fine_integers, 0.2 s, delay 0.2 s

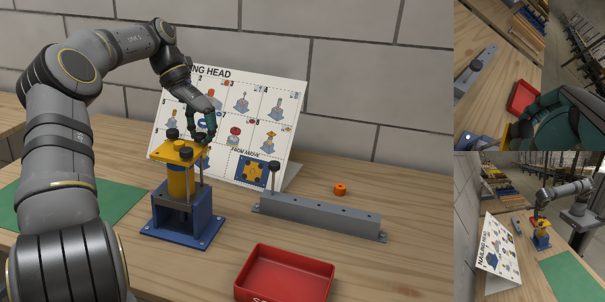R 528 78 223, 0 0 -100, -31 -95 0, 22, tips 13 21 105, 20 56 106, 6 56 106. Base. Camera -174 -268 605, 82 33 -47, 38 -92 0
52811,7802,22305,-31007,4945,60,2177,1294,2131,10458,2022,5551,10605,554,5584,10555,0,0,0

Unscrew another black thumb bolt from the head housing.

52889,7815,22376,-29401,-10987,5,581,1388,3899,9957,1869,4547,10322,458,4984,10273,1,1,0
